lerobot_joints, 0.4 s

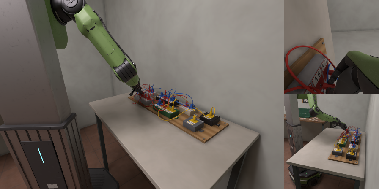R joints -20 36 89 -14 -22, 420 -444 876, 43 -62 -65, 82 58 -1, 0, tips 14 37 123, 16 59 125, 7 45 63, -10 39 58. Torso joints 867. Base. Camera -620 -447 1258, 93 0 -36, -1 -100 -2
{"j1.pos": -20.4, "j2.pos": 36.2, "j3.pos": 88.8, "j4.pos": -13.7, "j5.pos": -22.4, "grip.pos": 0, "thumb_x.pos": 13.7, "thumb_y.pos": 36.7, "thumb_z.pos": 123.3, "index_x.pos": 16.4, "index_y.pos": 59.0, "index_z.pos": 124.9, "middle_x.pos": 6.7, "middle_y.pos": 44.9, "middle_z.pos": 62.7, "ring_x.pos": -10.4, "ring_y.pos": 38.6, "ring_z.pos": 58.0, "t1.pos": 866.6, "forward.pos": 0.0, "left.pos": 0.0, "turn_left.pos": 0.0}

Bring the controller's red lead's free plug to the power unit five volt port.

{"j1.pos": -20.1, "j2.pos": 35.8, "j3.pos": 87.0, "j4.pos": -12.3, "j5.pos": -22.6, "grip.pos": 0, "thumb_x.pos": 17.1, "thumb_y.pos": 50.1, "thumb_z.pos": 118.7, "index_x.pos": 18.4, "index_y.pos": 45.0, "index_z.pos": 119.8, "middle_x.pos": 6.7, "middle_y.pos": 45.0, "middle_z.pos": 62.7, "ring_x.pos": -10.4, "ring_y.pos": 38.5, "ring_z.pos": 58.1, "t1.pos": 866.3, "forward.pos": 0.0, "left.pos": 0.0, "turn_left.pos": 0.0}
